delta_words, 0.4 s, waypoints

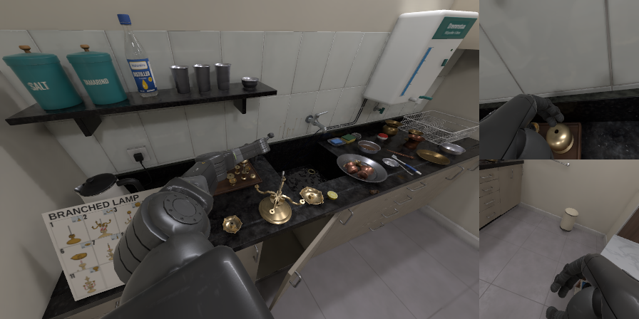R 486 446 -643, -9 94 32, 96 0 29, 19, tips 15 30 124, 23 64 125, 7 64 125, -10 40 66, -22 39 59. L 64 581 778, 14 94 33, 72 13 -68, 61, tips 15 -9 124, 24 -84 125, 7 -85 125, -10 -40 66, -21 -39 59. Base. Head 57 38. Camera 667, 0 62 79, 100 0 0

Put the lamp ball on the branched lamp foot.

R right 1 down 1 tipaway 0t499500500i500499500m500500499r500500500l500499499 L left 39 down 22 away 24 tipaway 5 ccw 7 tipright 3 close 1t500500500i500500500m500500500r500500500l500500500 B500500499 E498500
